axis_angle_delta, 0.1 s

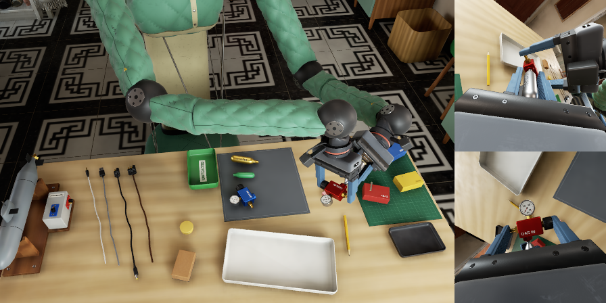R 901 272 129, 28 7 -96, -85 -44 -28, 82. L 887 314 143, 52 -80 -30, -55 -59 59, 31. Camera 1373 -118 920, -64 15 -76, 24 97 -2

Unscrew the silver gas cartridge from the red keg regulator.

right position: 0.0 0.0 0.1; gripper: 7.2
left position: 0.0 0.0 0.0; gripper: 3.3
